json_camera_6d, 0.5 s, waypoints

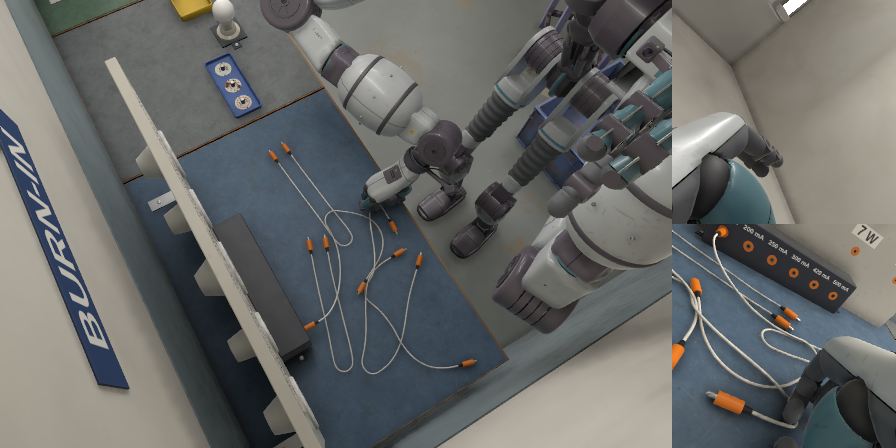R 117 -49 1327, -2 36 93, -96 25 -12, 6, tips 24 39 133, 27 76 134, 9 54 93. L 198 -35 418, -80 60 4, 20 20 96, 119, tips 21 14 152, 30 -130 154, 6 -130 154. Base. Camera 2021, 2 -35 -94
{"right": {"position": [0.117, -0.049, 1.327], "rotation": [0.278, 0.899, -0.338, -0.960, 0.252, -0.117], "gripper": 0.006, "thumb": [0.024, 0.039, 0.133], "index": [0.027, 0.076, 0.134], "middle": [0.009, 0.054, 0.093]}, "left": {"position": [0.198, -0.035, 0.418], "rotation": [-0.566, -0.773, 0.287, 0.205, 0.205, 0.957], "gripper": 0.119, "thumb": [0.021, 0.014, 0.152], "index": [0.030, -0.130, 0.154], "middle": [0.006, -0.130, 0.154]}, "base": [0.000, 0.000, 0.000]}

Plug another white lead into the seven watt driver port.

{"right": {"position": [0.117, -0.048, 1.329], "rotation": [0.278, 0.900, -0.335, -0.960, 0.254, -0.115], "gripper": 0.000, "thumb": [0.026, 0.053, 0.127], "index": [0.029, 0.065, 0.129], "middle": [0.009, 0.053, 0.089]}, "left": {"position": [0.197, -0.034, 0.418], "rotation": [-0.566, -0.773, 0.287, 0.205, 0.205, 0.957], "gripper": 0.119, "thumb": [0.021, 0.013, 0.152], "index": [0.030, -0.130, 0.154], "middle": [0.006, -0.130, 0.154]}, "base": [0.000, 0.000, 0.000]}
